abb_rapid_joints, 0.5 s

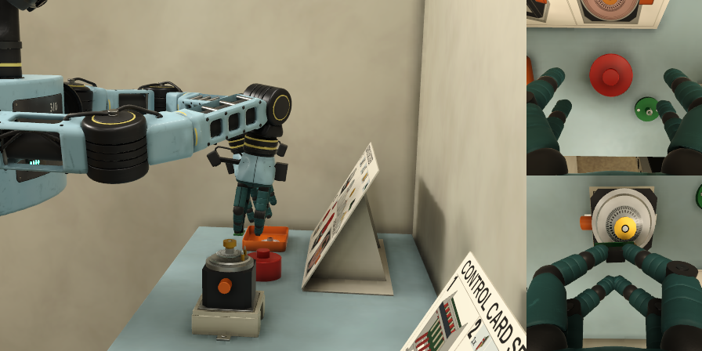R joints 87 7 -78 64 -92 104 146, 508 -6 191, -13 -2 -99, -4 100 -1, 11, tips 19 -12 129, 19 15 130, -19 4 130, -19 -5 130. L joints 85 66 -84 115 -106 82 -39, 494 272 159, 29 2 -96, 3 -100 -2, 94, tips 19 55 131, 19 -55 131, -19 -55 131, -19 55 131. Torso joints 746. Base. Camera 693 -1187 513, -13 97 -19, 99 14 1
T_ROB_R: MoveAbsJ [86.9,6.7,-77.6,64.4,-92.2,104.1,145.6], vmax, fine, tool0;
T_ROB_R: g_MoveTo 10.5;
T_ROB_R: Set_thumb [18.5,-12.2,128.9];
T_ROB_R: Set_index [18.6,14.5,130.5];
T_ROB_R: Set_middle [-18.6,4.3,129.6];
T_ROB_R: Set_ring [-18.6,-4.6,129.6];
T_ROB_L: MoveAbsJ [84.6,66.1,-84.4,115.4,-105.7,81.6,-38.6], vmax, fine, tool0;
T_ROB_L: g_MoveTo 94.1;
T_ROB_L: Set_thumb [18.7,55.2,131.1];
T_ROB_L: Set_index [18.6,-55.2,131.1];
T_ROB_L: Set_middle [-18.6,-54.9,131.2];
T_ROB_L: Set_ring [-18.6,54.7,131.0];
Set_torso [746.3];
Set_base [0.0,0.0,0.0];

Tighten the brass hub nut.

T_ROB_R: MoveAbsJ [86.1,3.1,-78.4,59.3,-92.7,102.6,144.0], vmax, fine, tool0;
T_ROB_R: g_MoveTo 0.0;
T_ROB_R: Set_thumb [18.8,8.4,118.9];
T_ROB_R: Set_index [16.6,-20.4,108.0];
T_ROB_R: Set_middle [-18.6,-26.2,106.6];
T_ROB_R: Set_ring [-18.6,26.4,106.7];
T_ROB_L: MoveAbsJ [79.3,67.1,-90.6,114.3,-113.6,72.0,-32.5], vmax, fine, tool0;
T_ROB_L: Set_thumb [18.6,55.5,130.6];
T_ROB_L: Set_index [18.6,-55.1,130.5];
T_ROB_L: Set_middle [-18.6,-55.4,131.3];
T_ROB_L: Set_ring [-18.6,55.1,131.0];
Set_base [-0.1,0.2,0.0];
